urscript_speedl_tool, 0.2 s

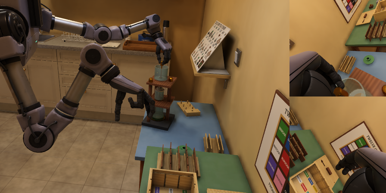R -17 377 702, 13 95 -28, 98 -8 17, 90, tips 15 -5 124, 25 99 125, 5 99 125, -11 40 66, -27 38 59. L 122 395 1409, 0 100 1, -73 0 68, 12, tips 15 -32 124, 22 -60 125, 5 -58 125, -11 -40 58, -27 -38 53. Base. Camera 792, 2 40 91, 100 -5 0

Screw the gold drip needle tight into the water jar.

speedl(in_tool([0.000, 0.000, 0.000, 0.00, 0.00, 0.00]), a=5) # right
rq_move(17) # right
set_thumb([0.000, 0.000, 0.000]) # right
set_index([0.000, 0.000, 0.000]) # right
set_middle([0.000, 0.000, 0.000]) # right
set_ring([0.000, 0.000, 0.000]) # right
set_little([0.000, 0.000, 0.000]) # right
speedl(in_tool([0.002, -0.002, -0.003, 0.02, -0.02, 0.18]), a=5) # left
rq_move(225) # left
set_thumb([0.001, 0.006, 0.001]) # left
set_index([0.000, 0.000, 0.000]) # left
set_middle([0.000, -0.006, -0.001]) # left
set_ring([0.000, 0.000, 0.000]) # left
set_little([0.000, 0.000, 0.000]) # left
set_base([0.000, 0.000, 0.00])
